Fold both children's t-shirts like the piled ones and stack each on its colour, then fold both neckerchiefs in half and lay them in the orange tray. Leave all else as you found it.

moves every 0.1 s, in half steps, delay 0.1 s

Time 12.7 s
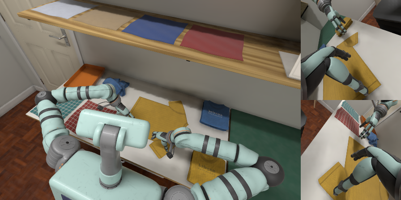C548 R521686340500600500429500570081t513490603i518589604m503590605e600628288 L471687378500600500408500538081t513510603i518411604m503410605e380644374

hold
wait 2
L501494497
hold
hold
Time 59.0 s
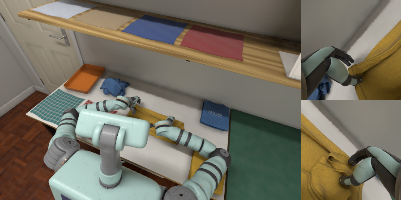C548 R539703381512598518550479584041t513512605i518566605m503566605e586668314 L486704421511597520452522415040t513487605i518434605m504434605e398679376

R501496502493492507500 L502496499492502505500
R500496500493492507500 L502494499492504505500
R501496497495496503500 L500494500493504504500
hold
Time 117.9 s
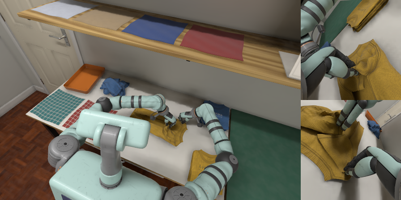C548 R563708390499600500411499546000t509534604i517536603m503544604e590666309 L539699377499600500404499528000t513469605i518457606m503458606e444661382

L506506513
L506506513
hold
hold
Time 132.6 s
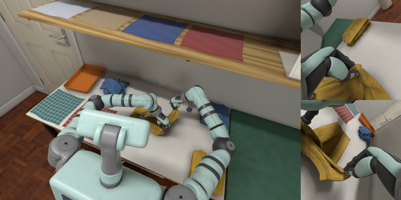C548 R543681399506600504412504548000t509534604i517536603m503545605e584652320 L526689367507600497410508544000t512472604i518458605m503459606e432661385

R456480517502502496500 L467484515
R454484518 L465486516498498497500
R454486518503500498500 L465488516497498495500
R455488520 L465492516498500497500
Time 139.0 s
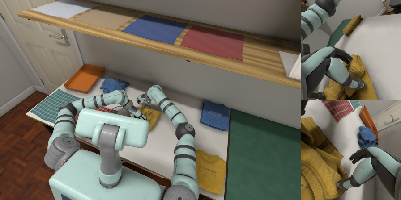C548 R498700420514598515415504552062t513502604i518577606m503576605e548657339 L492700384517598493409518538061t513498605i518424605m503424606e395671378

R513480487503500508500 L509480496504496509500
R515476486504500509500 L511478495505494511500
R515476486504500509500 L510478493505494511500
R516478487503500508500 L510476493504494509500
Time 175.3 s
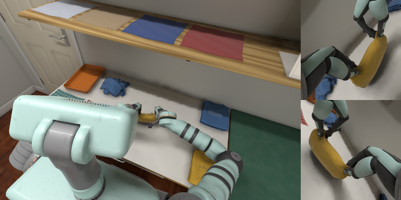C548 R518679380497598520487480597000t514534604i518546606m504546604e581643301 L491679385510598518453521414000t514469604i518458606m506457603e405665358

R521466510503508501500 L523466516502506499500
R521466510503508501500 L523466516502508499500
R518466510502508499500 L520466516502508499500
R518466510502506499500 L520464516503506498500
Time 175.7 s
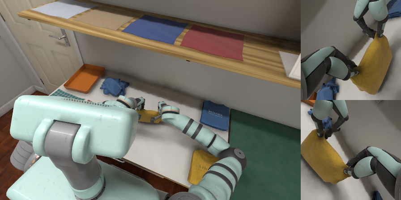C548 R523672383497598522493478597000t514534604i518546606m504546604e582639302 L496672389511598518449522417000t514469604i518458606m506458603e409661362

R521466510503506501500 L520466516503506498500
R520466509503508501500 L520466516502508499500
R518466510502508499500 L521466517502508499500
R518466510502506499500 L522466515502506499500
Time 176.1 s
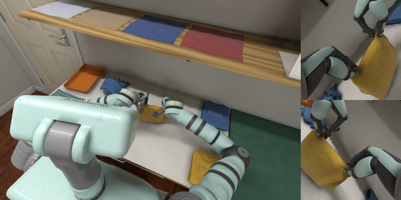C548 R527665385499597523498477597000t514534604i518546606m504546604e583635302 L501665393513597519444523420000t514469604i518458606m506458603e413656365

R524470504503506501500 L524470508502506499500
R527474497503506501500 L527472501503506498500
R527476494502506499500 L529474500503504498500
R530474495502504499500 L531474499502504499500
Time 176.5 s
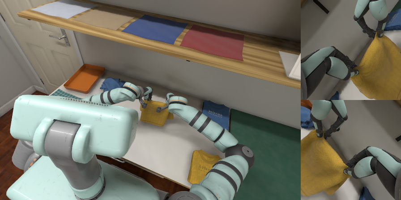C548 R533659387500597525502475597000t514534604i518546606m504546604e585631301 L507659396515597520441525423000t514469604i518458606m505458603e418652368

R528474496503504501500 L529476497502504499500
R527476494503504501500 L528476499503504498500
R527476494502504499500 L528474499503506498500e523478506
R526476495502504499500 L526476500
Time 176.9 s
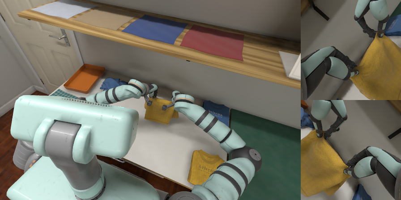C548 R539654386500597526506474596000t513534604i518546606m504546604e588628298 L514654396516596521439526425000t514469604i518458606m505458603e424649369

R512484497502504499500 L516484499501502497500
R503492498
hold
hold
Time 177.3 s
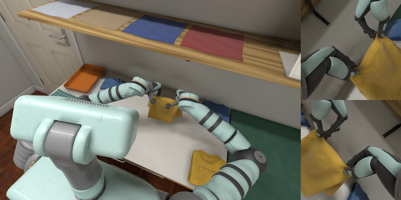C548 R543651386502596527508473596000t513534604i518546606m504546604e590626296 L518651397518596521438528427000t514469604i518458606m505458603e427646370

hold
hold
hold
hold
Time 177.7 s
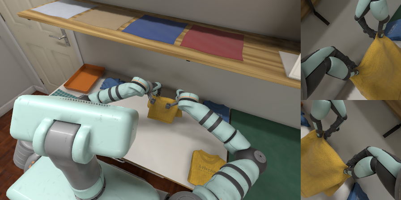C548 R543651386502596527508473596000t513534604i518546606m504546604e590626296 L518651397518596521438528427000t514469604i518458606m505458603e427646370

hold
hold
hold
hold
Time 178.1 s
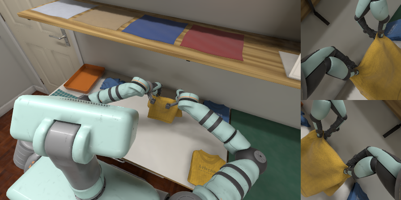C548 R543651386502596527508473596000t513534604i518546606m504546604e590626296 L518651397518596521438528427000t514469604i518458606m505458603e427646370

hold
hold
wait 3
B500499500
B498494500
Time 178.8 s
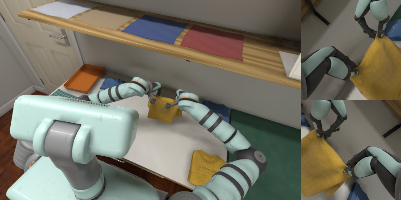C548 R543651386502596527508473596000t513534604i518546606m504546604e590626296 L518651397518596521438528427000t514469604i518458606m505458603e427646370

B494485500
L503494493501500502500 B489475500
B486466500
B483458500
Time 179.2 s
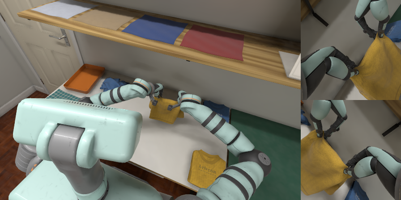C548 R547651382502596527508473596000t513534604i518546606m504546604e595626291 L521651393518596521438528427000t514469604i518458606m505458603e432646365

B480451500
B478446500
L499498498 B476442500
B475440499
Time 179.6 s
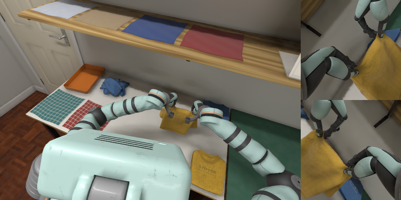C548 R564651365502596527508473596000t513534604i518546606m504546604e611626275 L539651376518596521437528427000t514469604i518458606m505458603e448646349

B476440499
B477442500
B477444500
B479449500
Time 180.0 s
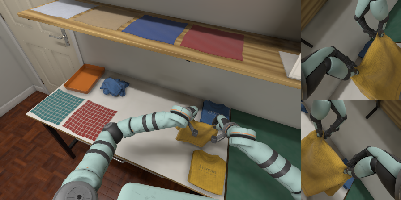C548 R585651344502596527508473596000t513534604i518546606m504546604e631626255 L560651355517596521437528427000t514469604i518458606m505458603e469646329

B482456500
B485463499
B488472499
B492482500
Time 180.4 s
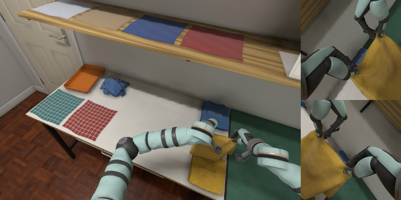C548 R602651327502596527508473596000t513534604i518546606m504546604e649627237 L577651338517596521437528427000t514469604i518458606m505458603e486646311

B497491500
hold
R495498503500500500500
hold
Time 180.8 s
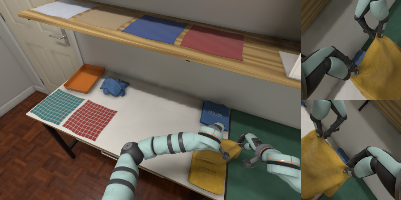C548 R605651325502596527508473596000t513534604i518546606m504546604e651627236 L579651336518596521437528427000t514469604i518458606m505458603e488646309

hold
hold
hold
hold
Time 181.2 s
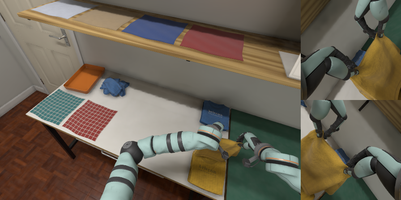C548 R605651325502596527508473596000t513534604i518546606m504546604e651627235 L579651336518596521437528427000t514469604i518458606m505458603e488646309

hold
hold
hold
hold
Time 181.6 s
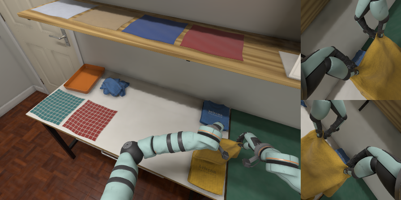C548 R605651326502596527508473596000t513534604i518546606m504546604e651627235 L579651336518596521437527427000t514469604i518458606m505458603e488646309

hold
hold
hold
hold
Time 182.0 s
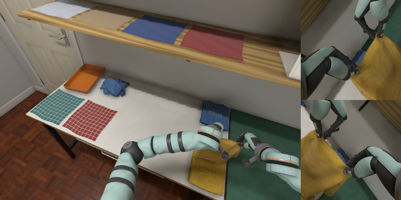C548 R605651325502596527508473596000t513534604i518546606m504546604e651627235 L579651336518596521437528427000t514469604i518458606m505458603e488646309

hold
hold
hold
hold
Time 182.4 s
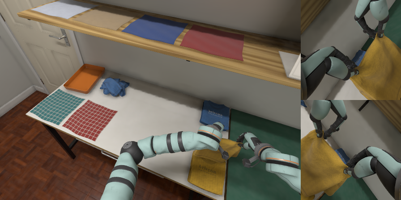C548 R605651325502596527508473596000t513534604i518546606m504546604e651627235 L579651336518596521437527427000t514469604i518458606m505458603e488646309

hold
hold
hold
hold
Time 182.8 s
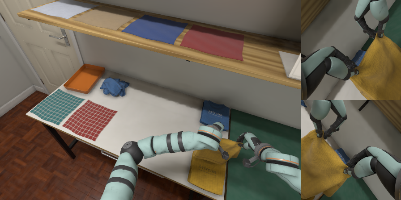C548 R605651325502596527508473596000t513534604i518546606m504546604e651627235 L579651336518596521437527427000t514469604i518458606m505458603e488646309

hold
hold
hold
hold
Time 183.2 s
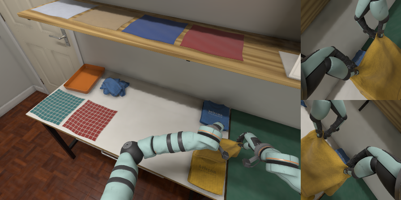C548 R605651325502596527508473596000t513534604i518546606m504546604e651627235 L579651336518596521437527427000t514469604i518458606m505458603e488646309

hold
hold
hold
hold
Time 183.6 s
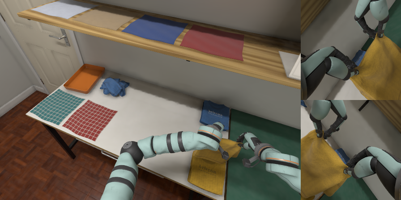C548 R605651325502596527508473596000t513534604i518546606m504546604e651627235 L579651336518596521437527427000t514469604i518458606m505458603e488646309

hold
R504498514502500499500 L503498512502500499500
R511500528504500499500 L510500529503500498500
R514500532504500499500 L513502535503500498500
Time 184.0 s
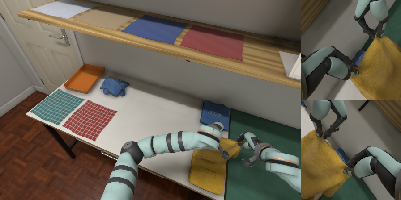C548 R605651328502596528508472596000t513534604i518546606m504546604e650627236 L580651338518596522437528427000t514469604i518458606m505458603e489645309

R512500533504500499500 L512500533504500495500
R512500533506500498500 L511500531504500495500
R512498533506500498500 L510500534505500497500
R512498533506500498500 L510498534505500497500
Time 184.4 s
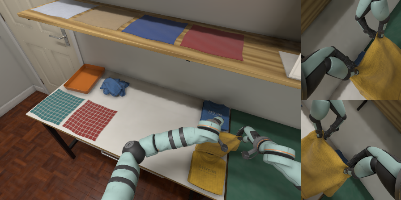C548 R608652335502595531508469595000t513534604i518546606m504546604e648628239 L583652345520595524438531428000t514469604i518458606m505458603e490645309

R512500530506500498500 L511500531502500496500
R508510523506500498500 L508510523504500495500
R506520517507500500500 L506520517507500496500
R504522514507500500500 L504524514505500497500
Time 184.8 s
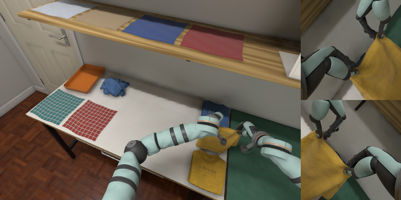C548 R611654343503594535507465593000t513534604i518546606m504546604e646632241 L586654353523594527439535429000t514469604i518458606m506458603e492645309

R506522513506500498500 L504522514504500495500
R506522513506500498500 L504522514506500494500
R505522511507502500500 L502522511505500497500
R497516495 L497514495505500497500
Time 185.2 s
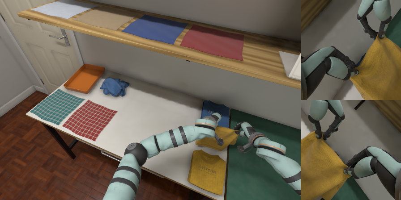C548 R613660346503592539507460592000t513534604i518546606m504546604e644636241 L587660357526592530440540430000t514469604i518458606m506458603e492648308

R489506476504500499500 L490504478505500497500
R486502468506500498500 L486502468505500497500
R486500468506500501500 L485502467502500496500
R486502468504500499500 L485502469502500496500
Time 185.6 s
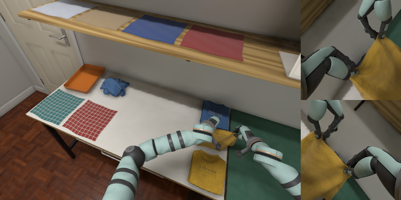C548 R611662342504590543507457590000t513534604i518546606m504546604e646640237 L586662353528590533441544432000t514469604i518458606m506458603e488653306

R488504470504500499500 L486502471503500498500e482514495
R486504471504500499500 L488504470503500498500e485512495
R486504471504500499500 L488504470503500498500
R488506470504500499500e506510484 L486506468503500498500
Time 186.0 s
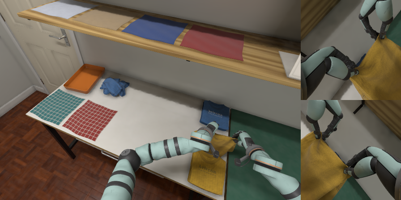C548 R608664336504589546507454588000t513534604i518546606m504546604e648644233 L583664346530589535442546433000t514469604i518458606m506457603e485657304

R486508468504500499500 L485510469502500496500
R486510468504500499500 L486510471504500495500
R486512471504500499500 L488512470
R488512470504500499500 L488512470503500498500
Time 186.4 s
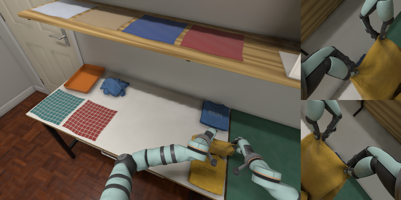C548 R606666330504587549507451587000t513534604i518546606m504546604e649646229 L580666341532587537444550434000t514469604i518458606m506457603e482661302

R488512470504500499500 L488512470503500498500
R488512470504500499500 L486512468503500498500
R486512471 L486512471503500498500
R487514473503500501500 L487514473503500498500
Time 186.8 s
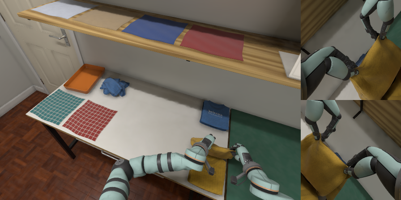C548 R604669324504585552507448585000t513534604i518546606m504546604e649651224 L578669334534585540445552435000t514469604i518458606m506457603e479666298

R487518473504500499500 L487518473503500498500
R487520473504500499500 L488520474503500498500e484514487
R488520474504500499500 L488520474502500496500
R488520474 L488518474
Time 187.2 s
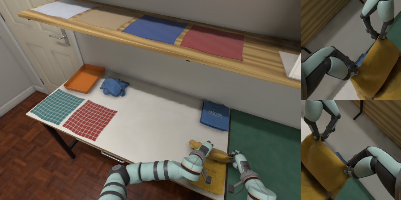C548 R601673318504584554507445583000t514534604i518546606m504546604e648656219 L575673329535584542446555436000t514469604i518458606m506457603e475670294

R488520474503500501500e498514482 L489520472503500498500
R490520473504500499500 L490520473
R490518473 L488520474503500498500
R487520473503500501500 L488520474
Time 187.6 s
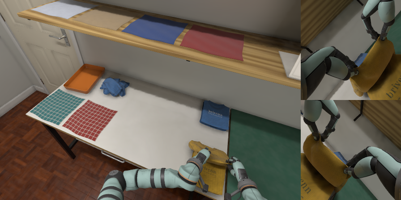C548 R599678312505582557507443582000t514534604i518546606m504546604e647660215 L573678323537582543447557437000t514469604i518458606m506457603e472674290

R489518476504500499500 L489518476503500498500
R493510486 L492508484
hold
R499498498
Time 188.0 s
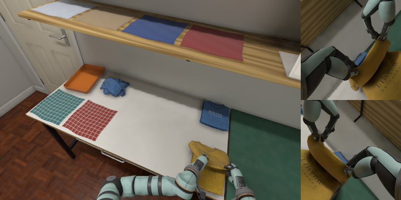C548 R597682308505581559507441581000t514534604i518546606m504546604e646664210 L571682318538581545448559439000t514469604i518458606m506457603e469678286

L500498500
hold
Li496528483
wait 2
Lt505462477
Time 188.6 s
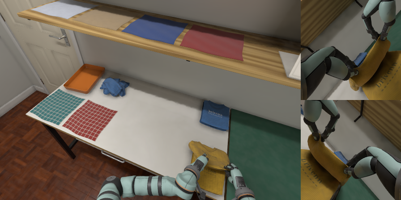C548 R597683308505581559507441581000t514534604i518546606m504546604e646664210 L571683318538581545447559439000t513469604i518458605m506457603e469678286

hold
hold
Lt506462476m499511494
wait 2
Lt506462476i496528482
hold
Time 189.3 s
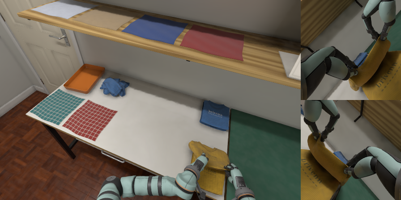C548 R597683308505581559507441581000t514534604i518546606m504546604e646664210 L571683318538581545447559439000t511467604i518459605m502457604e469678286

hold
hold
hold
hold
hold
hold
Li496527483
Lt508463477
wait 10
R496504491503500501500 L495504492501500497500
R492510484504500499500 L492510484502500496500
R490510480506500498500 L491512479505500497500
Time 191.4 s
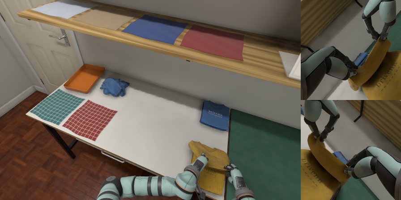C548 R597683307505581559507441580000t514534604i518546606m504546604e646665209 L571683318539580545448559439000t510467604i518460605m502457604e469678285

R490512480506500498500 L491512479505500497500
R492512481504500499500 L491514482505500497500e486504490
R492512481504500499500 L492512484
R491514482507500500500 L492512481502500496500
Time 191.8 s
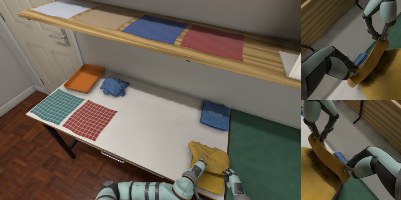C548 R595686303505578562506438578000t514534604i518546606m504546604e644668205 L569686314541578548450563441000t510467604i518460605m502457604e466680282

R491514482 L492512481504500495500
R492512481504500499500e497506485 L491512482505500497500
R492512481506500498500 L491514482505500497500
R494512483509500499500 L491512482506500494500
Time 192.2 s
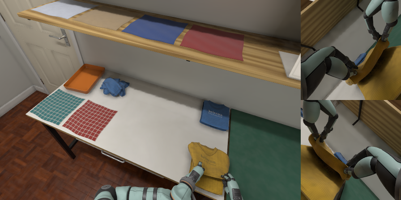C548 R593690299505575565506434575000t514534604i518546606m504546604e643671200 L568690310542575550451566443000t510467604i518460605m502457604e463682278

R494512483509500499500 L492512481506500494500
R492514481509500499500 L492512481506500494500
R491512482509500499500 L491514482508500495500
R491512482509500499500 L491514482508500495500
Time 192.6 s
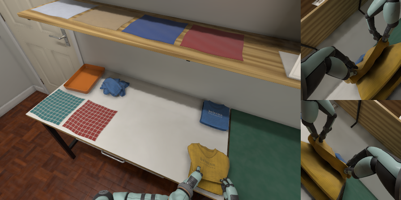C548 R592693296506571570506430571000t514534604i518546606m504546604e640674195 L566693307546571553454570446000t510467604i518460605m502457604e461684273

R492512481509500499500 L491512482506500494500
R492512481509500499500 L492512481506502494500
R491512482509500499500 L492512481507500496500
R494506487 L494506487505500497500
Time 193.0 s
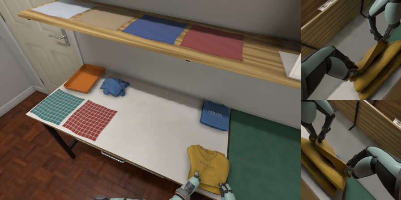C548 R590697292506566575505424565000t514534604i518546606m504546604e637677189 L565697303549566557457576450000t510467604i518460605m502457604e458686268

hold
hold
hold
hold
R499498498
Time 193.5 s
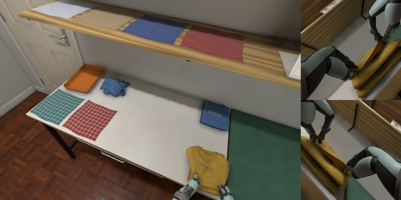C548 R590697291506565576505424564000t514534604i518546606m504546604e637677189 L564697302550564558458577451000t510467604i518460605m502457604e458686268

hold
Rt505534479i498474485m501489494 L500498500t508466480i496524485m502510494
R499496503t502518491i499488494m500498498 L501496502t505481491i499508495m501501498
R499494503t499495499i500506499m499509500 L501494502t503504500i500489500m500489501
R499492503t499485501i500513500m498513501 L501492502t502514501i499485500m499485501
R499492503t499483501i500514500m499513501 L501492502t503517501i498480500m500486501
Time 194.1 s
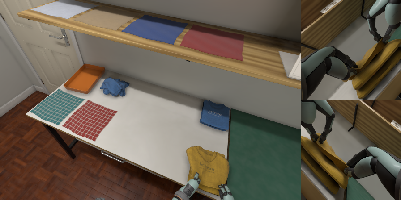C548 R590697291506565576505424564005t513533603i517549605m504551604e637677189 L564697302550564558458577451003t511468603i519455605m503450604e458686268

R499492503m499507501 L501494502i498486500m500492501
R498492501i500503500m500502500 L501494502t500507500i499494500m500498500
R498494501t500493500 L503494501t500505501
R499494503t500495500 L503494501t500504501i501501501
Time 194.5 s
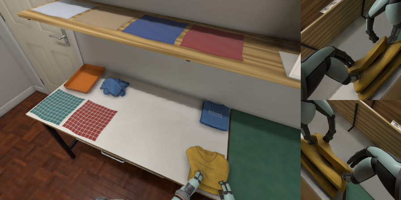C548 R590696292506565576505424564028t513520604i517561605m503560605e637677190 L565696303550564558458577451028t513480604i517439605m503440605e458686269

R499492503 L501494502e502496511
R499494498 L496494498
R497496488t500501501 L491494489
R496496476t500502501e506496487 L486496483t500499500
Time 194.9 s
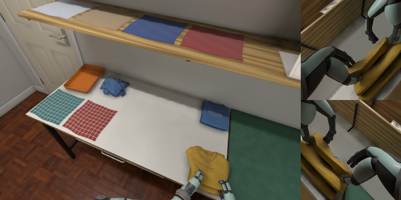C548 R590695293506565576505424564032t513516604i517560606m504560605e637677190 L565695303550564558458577451031t513483605i518440606m503440605e459686270

R497496473t500502500e506494484 L482496480t500498500
R498496475e502496482 L482498480
R496498476e501496483 L484498482
R497498478 L484498482
